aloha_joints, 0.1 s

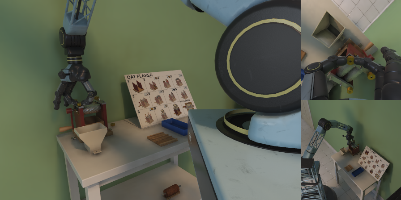R joints 40 39 -4 91 4 50 -34, 597 -491 963, 1 0 -100, 98 -20 0, 16, tips 0 -22 157, 30 95 176, 0 17 160, -30 94 176. Torso joints 506. Base. Camera 216 295 1155, 9 -97 -22, -100 -9 -4
[0.697, 0.684, -0.066, 1.593, 0.064, 0.865, -0.592, 0.11, 0.000, -0.022, 0.157, 0.030, 0.095, 0.176, 0.000, 0.017, 0.160, -0.030, 0.094, 0.176, 0.506, 0.000, 0.000, 0.000]

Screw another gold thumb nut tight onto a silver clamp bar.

[0.699, 0.681, -0.062, 1.597, 0.061, 0.865, -0.606, 0.01, 0.000, -0.011, 0.151, 0.030, 0.094, 0.177, 0.000, -0.002, 0.148, -0.030, 0.094, 0.176, 0.506, 0.000, 0.000, 0.000]
